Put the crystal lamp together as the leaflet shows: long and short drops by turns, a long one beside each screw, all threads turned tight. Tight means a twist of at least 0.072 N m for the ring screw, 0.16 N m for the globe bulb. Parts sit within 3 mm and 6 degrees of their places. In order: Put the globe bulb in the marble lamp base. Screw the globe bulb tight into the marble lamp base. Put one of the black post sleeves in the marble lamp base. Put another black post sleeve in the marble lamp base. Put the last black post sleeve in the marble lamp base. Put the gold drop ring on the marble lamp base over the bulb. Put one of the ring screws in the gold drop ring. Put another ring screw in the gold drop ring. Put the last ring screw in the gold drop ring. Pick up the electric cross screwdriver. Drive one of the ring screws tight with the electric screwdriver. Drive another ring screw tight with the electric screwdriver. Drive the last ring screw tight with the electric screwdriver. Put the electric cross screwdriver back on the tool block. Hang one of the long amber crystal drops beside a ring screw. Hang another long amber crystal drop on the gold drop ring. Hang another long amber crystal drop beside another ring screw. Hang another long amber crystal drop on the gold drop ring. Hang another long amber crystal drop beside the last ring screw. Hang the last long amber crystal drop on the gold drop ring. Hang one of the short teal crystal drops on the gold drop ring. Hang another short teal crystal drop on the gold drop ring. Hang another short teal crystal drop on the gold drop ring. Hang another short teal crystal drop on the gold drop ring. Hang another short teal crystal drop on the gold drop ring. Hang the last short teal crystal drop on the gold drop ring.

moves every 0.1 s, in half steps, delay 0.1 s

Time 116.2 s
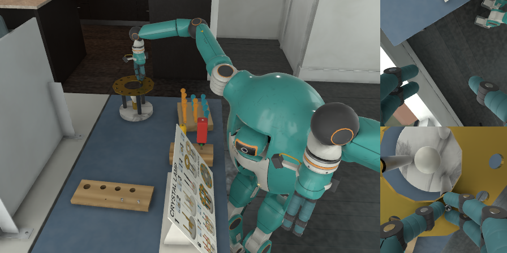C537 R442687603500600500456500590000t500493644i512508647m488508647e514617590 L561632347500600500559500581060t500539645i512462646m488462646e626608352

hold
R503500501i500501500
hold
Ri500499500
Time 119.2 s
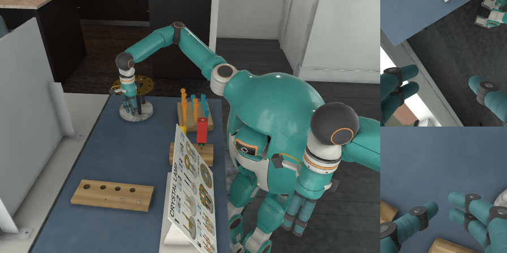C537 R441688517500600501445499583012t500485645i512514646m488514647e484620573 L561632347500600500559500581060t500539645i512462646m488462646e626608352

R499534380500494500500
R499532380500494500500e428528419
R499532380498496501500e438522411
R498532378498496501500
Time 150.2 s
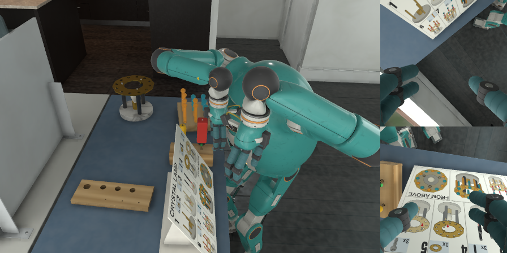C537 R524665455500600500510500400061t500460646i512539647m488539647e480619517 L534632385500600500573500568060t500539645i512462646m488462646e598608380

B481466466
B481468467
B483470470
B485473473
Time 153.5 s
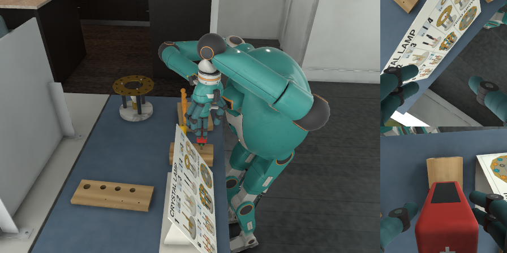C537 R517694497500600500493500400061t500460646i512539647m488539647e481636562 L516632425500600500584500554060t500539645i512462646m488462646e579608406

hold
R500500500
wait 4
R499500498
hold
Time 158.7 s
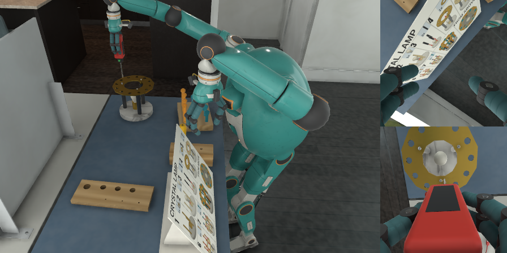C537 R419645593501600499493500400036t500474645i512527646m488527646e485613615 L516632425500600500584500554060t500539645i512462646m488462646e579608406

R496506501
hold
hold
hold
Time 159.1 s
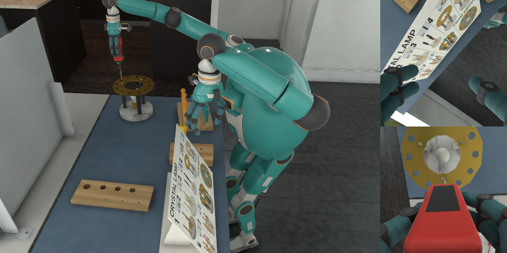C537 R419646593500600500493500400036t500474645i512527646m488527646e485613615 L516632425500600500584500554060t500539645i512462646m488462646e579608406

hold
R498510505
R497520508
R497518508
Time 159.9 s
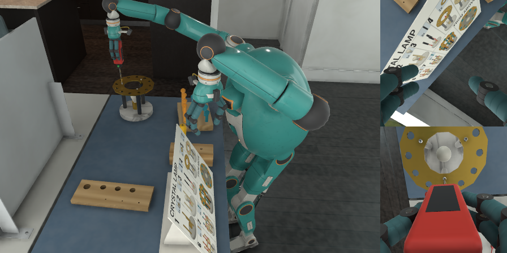C537 R418652594500600500493500400036t500474645i512527646m488527646e485616617 L516632425500600500584500554060t500539645i512462646m488462646e579608406

R500512500
hold
R498512501
hold
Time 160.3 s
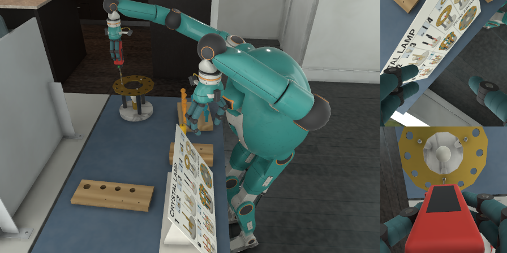C537 R418652594500600500493500400036t500475645i512527646m488527646e485616618 L517632425500600500584500554060t500539645i512462646m488462646e579608406

hold
hold
hold
hold
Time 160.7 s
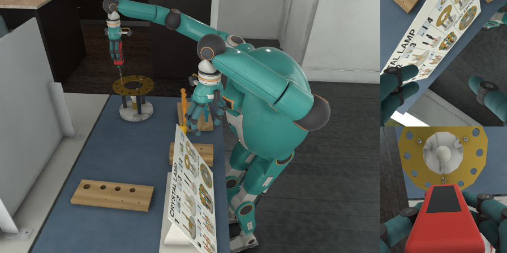C537 R418652594500600500493500400036t500475645i512527646m488527646e485616618 L516632425500600500584500554060t500539645i512462646m488462646e579608406

hold
hold
hold
R499512503
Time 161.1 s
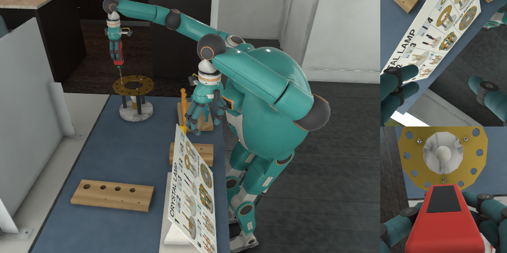C537 R418652594500600500493500400036t500475645i512527646m488527646e485616618 L516632425500600500584500554060t500539645i512462646m488462646e579608406

hold
hold
hold
hold
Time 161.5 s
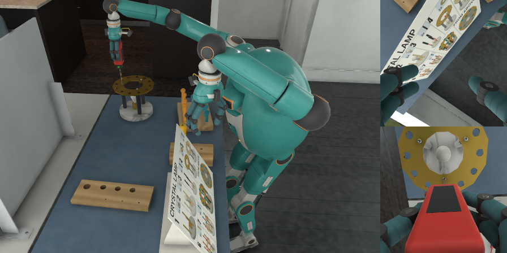C537 R418652594500600500493500400036t500475645i512527646m488527646e485616618 L516632425500600500584500554060t500539645i512462646m488462646e579608406

hold
hold
hold
hold
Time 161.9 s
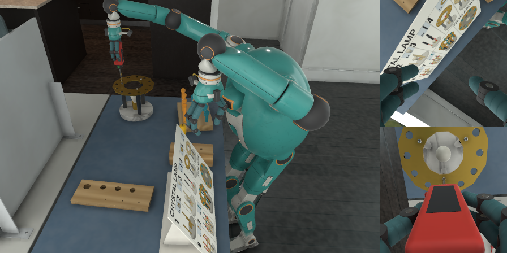C537 R418652594500600500493500400036t500475645i512527646m488527646e485616618 L516632425500600500584500554060t500539645i512462646m488462646e579608406

Rt500526490i500477493m500477492
hold
hold
R500510500
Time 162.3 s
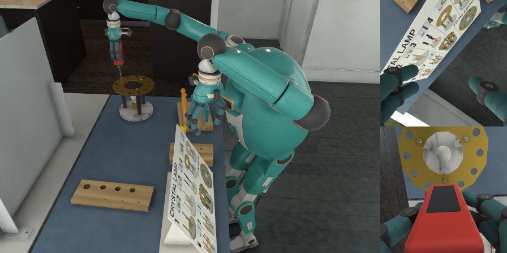C537 R418652594500600500493500400036t500475645i512527646m488527646e485616618 L516632425500600500584500554060t500539645i512462646m488462646e579608406

hold
R498510501
hold
hold
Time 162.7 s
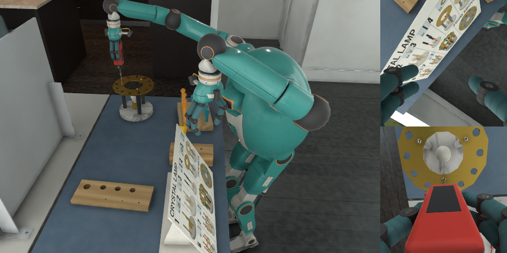C537 R418652594500600500493500400036t500475645i512527646m488527646e485616618 L516632425500600500584500554060t500539645i512462646m488462646e579608406

hold
hold
hold
hold
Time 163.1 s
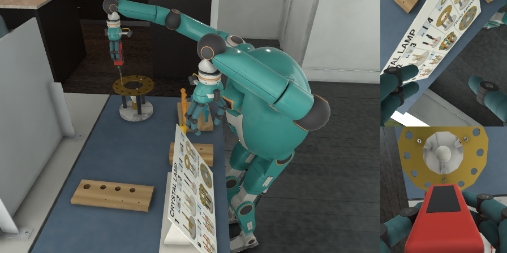C537 R418653594500600500493500400036t500475645i512527646m488527646e485616618 L516632425500600500584500554060t500539645i512462646m488462646e579608406

R501510502
hold
R498510501
hold
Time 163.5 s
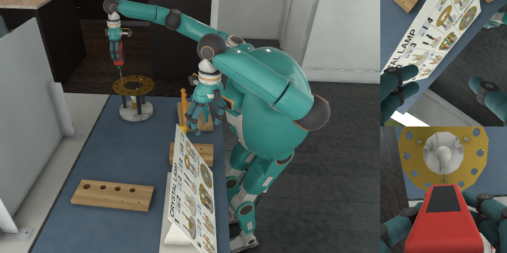C537 R418653594500600500493500400036t500475645i512527646m488527646e485616618 L516632425500600500584500554060t500539645i512462646m488462646e579608406

hold
hold
hold
hold
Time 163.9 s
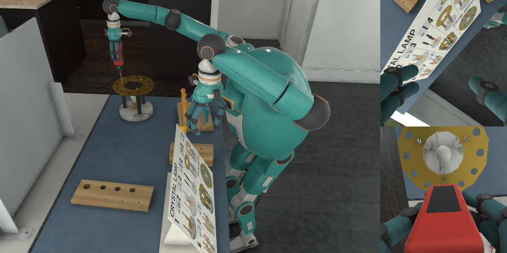C537 R418653594500600500493500400036t500475645i512527646m488527646e485616618 L516632425500600500584500554060t500539645i512462646m488462646e579608406

R500510500
R498510501
hold
hold
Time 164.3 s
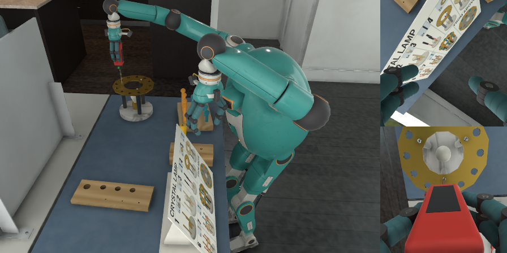C537 R418653594500600500493500400036t500474645i512527646m488527646e485616618 L516632425500600500584500554060t500539645i512462646m488462646e579608406

hold
hold
hold
hold
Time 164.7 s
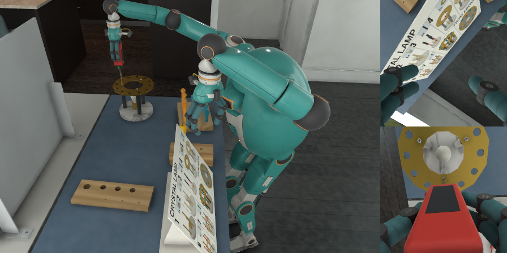C537 R418653594500600500494500400036t500474645i512527646m488528646e485616618 L516632425500600500584500554060t500539645i512462646m488462646e579608406

hold
hold
hold
hold
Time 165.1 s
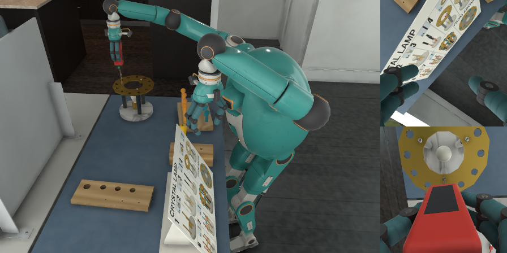C537 R418653594500600500495500400036t500474645i512526646m488528646e485616618 L516632425500600500584500554060t500539645i512462646m488462646e579608406

R500510500
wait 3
R499508503500500500500
R499508503500494500500
R498502501
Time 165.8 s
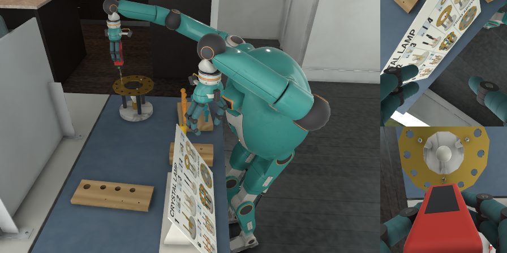C537 R418653594500600500497500400036t500474645i512527646m488528646e485617619 L516632425500600500584500554060t500539645i512462646m488462646e579608406

R501492502
R506464504
R519434510500504500500e514466498
R552426522t500528488m500479493e534464540
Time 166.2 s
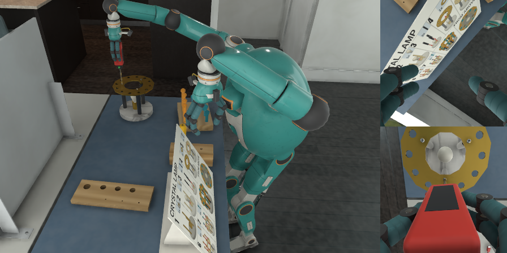C537 R419649595500600500498500400036t500474645i512527647m488527646e486613618 L516632425500600500584500554060t500539645i512462646m488462646e579608406

R579460535500506500500e546482581
R586480543500506500500e555494594
R586494541499506498500e556502585
R561522527e543510563
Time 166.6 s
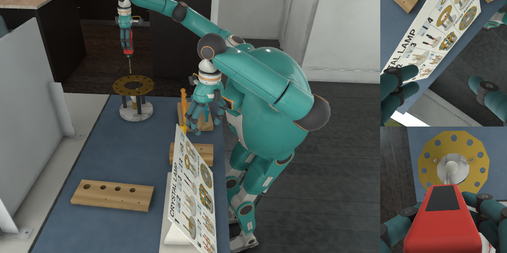C537 R435640602499600500494500400036t500474645i512527647m488527646e497611637 L516631425500600500584500554060t500539645i512462646m488462646e579608406

R531542513
R512532504
hold
hold
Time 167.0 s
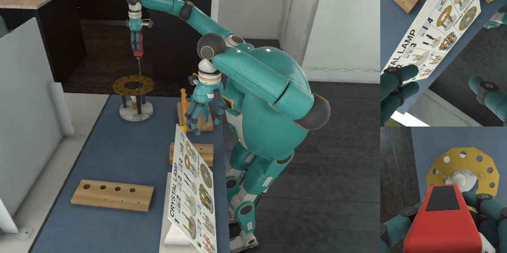C537 R442646605500600500493500400036t500474645i512527647m488527646e501613642 L516632425500600500584500554060t500539645i512462646m488462646e579608406

hold
hold
hold
R497516499501500497500
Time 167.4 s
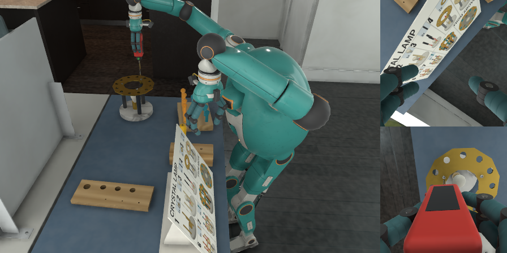C537 R442646605500600500493500400036t500474645i512527647m488527646e501613642 L516632425500600500584500554060t500539645i512462646m488462646e579608406

R497532499503500497500
R497528499
R500516500
R500512500
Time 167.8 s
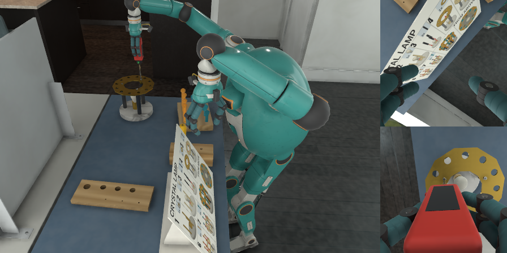C537 R441652605502600501493501400036t500474645i512527647m488527646e500615643 L516632425500600500584500554060t500539645i512462646m488462646e579608406

R500512500
R500512500
hold
R499512503
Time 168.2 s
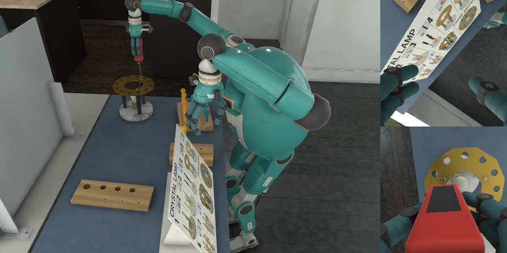C537 R441652605501600501493501400036t500475645i512527647m488527646e500615643 L516632425500600500584500554060t500539645i512462646m488462646e579608406

hold
hold
hold
hold
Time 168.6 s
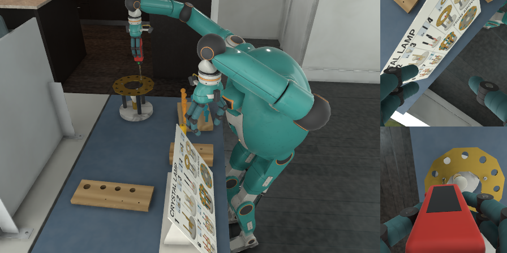C537 R441652605501600501493501400036t500475645i512527647m488528646e500615643 L516632425500600500584500554060t500539645i512462646m488462646e579608406

hold
hold
hold
hold
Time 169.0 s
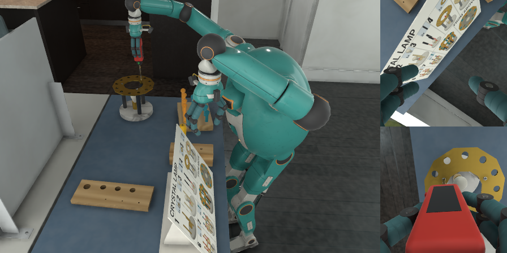C537 R441652605501600501493501400036t500475645i512527647m488528646e500615643 L516632425500600500584500554060t500539645i512462646m488462646e579608406

hold
hold
hold
R501512502
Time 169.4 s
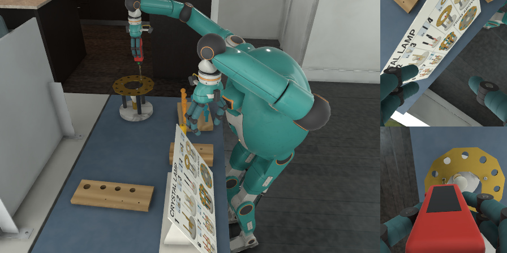C537 R441652605501600501493501400036t500475645i512527647m488528646e500615643 L516632425500600500584500554060t500539645i512462646m488462646e579608406

hold
hold
hold
hold
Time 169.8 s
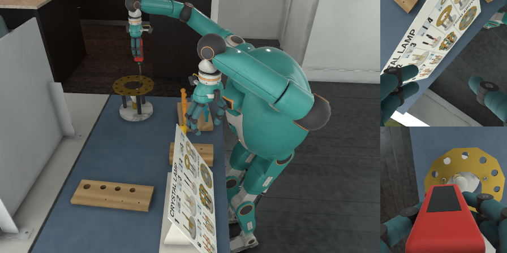C537 R442652605501600501493501400036t500475645i512527647m488528646e500615643 L516632425500600500584500554060t500539645i512462646m488462646e579608406

hold
hold
hold
hold
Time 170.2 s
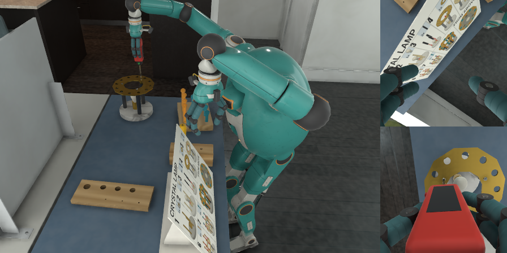C537 R442653605501600501493501400036t500475645i512527647m488528646e500615643 L516632425500600500584500554060t500539645i512462646m488462646e579608406

hold
hold
R499510503
hold
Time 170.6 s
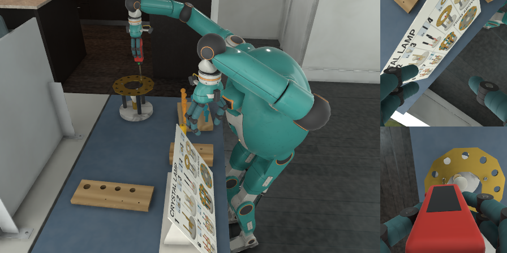C537 R442653605501600501493501400036t500475645i512527647m488528646e500615643 L516632425500600500584500554060t500539645i512462646m488462646e579608406

hold
hold
Rt500526489i500476492m500477493
hold
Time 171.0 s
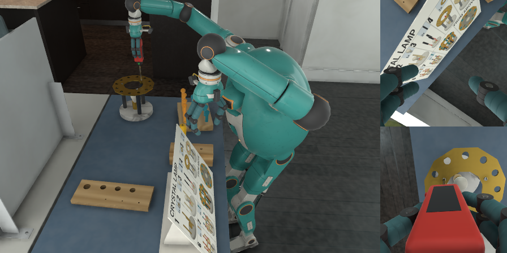C537 R441653605501600501493501400036t500475645i512527647m488528646e500615643 L516632425500600500584500554060t500539645i512462646m488462646e579608406

R498510501
hold
hold
hold
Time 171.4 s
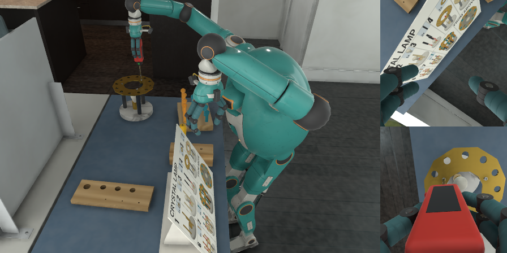C537 R441653605501600501493501400036t500475645i512527647m488527646e500615643 L516632425500600500584500554060t500539645i512462646m488462646e579608406

hold
hold
hold
hold
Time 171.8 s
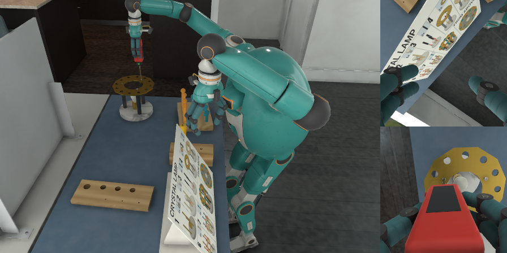C537 R441653605501600501493501400036t500475645i512527647m488527646e500615643 L516632425500600500584500554060t500539645i512462646m488462646e579608406

hold
hold
R501508502
hold
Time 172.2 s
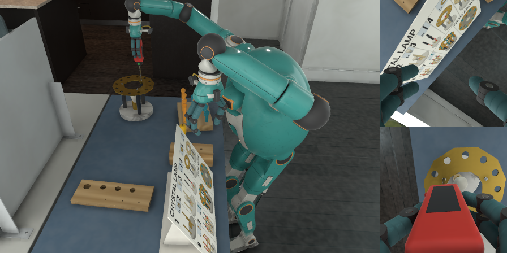C537 R441653605501600501493501400036t500474645i512527647m488527646e500615643 L516632425500600500584500554060t500539645i512462646m488462646e579608406

hold
hold
hold
hold
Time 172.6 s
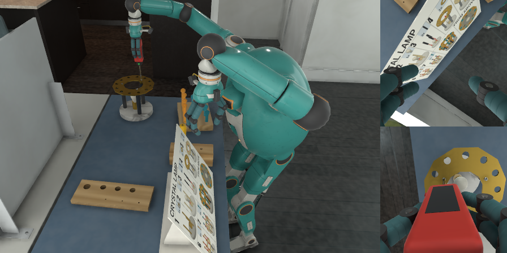C537 R441653605501600501494501400036t500474645i512526646m488527646e500615643 L516632425500600500584500554060t500539645i512462646m488462646e579608406

hold
hold
hold
R500510500i500479493
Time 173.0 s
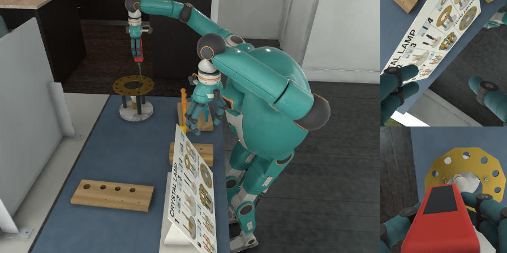C537 R441653605501600501495501400036t500474645i512526646m488527646e500615643 L516632425500600500584500554060t500539645i512462646m488462646e579608406

hold
hold
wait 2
R500510500501500497500
R500508500501496497500
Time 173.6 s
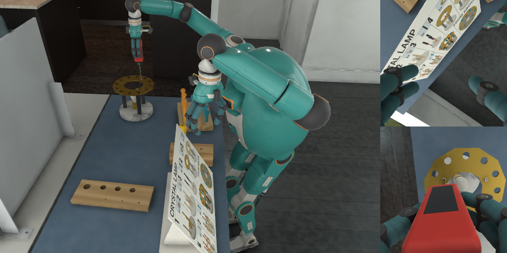C537 R441653605502600501497501400036t500474645i512526646m488527646e500615643 L516632425500600500584500554060t500539645i512462646m488462646e579608406

R501504502500498500500
R500494500
R499464492
R497436477
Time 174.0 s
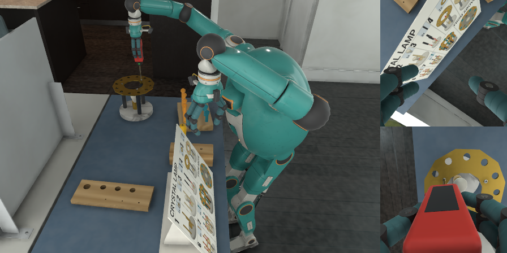C537 R441652604502600501498502400036t500474645i512527647m488527646e500615642 L516632425500600500584500554060t500539645i512462646m488462646e579608406

R497424445498504501500
R496456415502506499500e465474439
R490480400502506499500e467476434
R490494405500506500500
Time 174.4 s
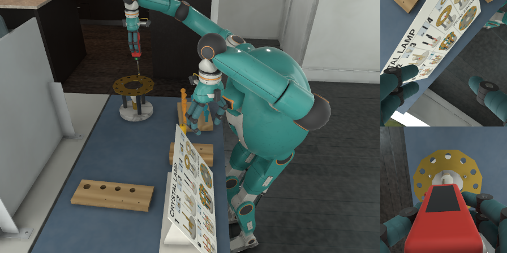C537 R440641588502600501495501400036t500474645i512527647m488527646e493609630 L516632425500600500584500554060t500539645i512462646m488462646e579608406

R495520435
R500540468
R501532491
hold
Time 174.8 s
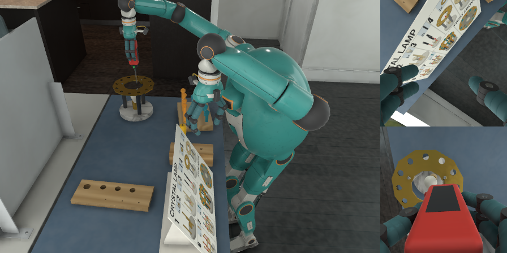C537 R439646579502600501493501400036t500474645i512527647m488527646e490611626 L516631425500600500584500554060t500539645i512462646m488462646e579608406

R500500500
R500500500
hold
hold
hold
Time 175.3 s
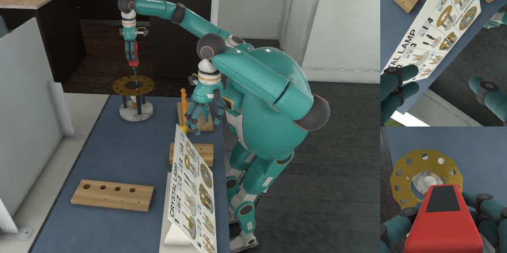C537 R439646579502600501493501400036t500474645i512527647m488527646e490611626 L516632425500600500584500554060t500539645i512462646m488462646e579608406

hold
R499514498
R499530496
R499528498
R500514500
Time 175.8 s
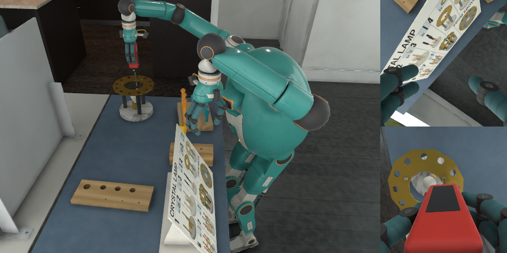C537 R439651579502600501493501400036t500474645i512527647m488527646e490613627 L516632425500600500584500554060t500539645i512462646m488462646e579608406

R500510500
R500512500
R500512500
R500512500
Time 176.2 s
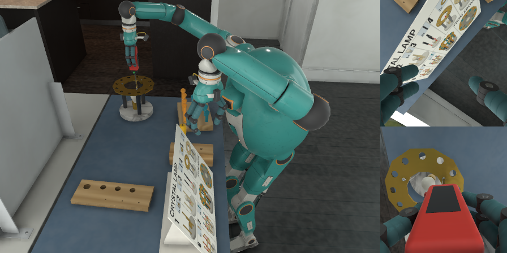C537 R439652579501600501493501400036t500474645i512527646m488527646e490613627 L517632425500600500584500554060t500539645i512462646m488462646e579608406

hold
hold
hold
hold
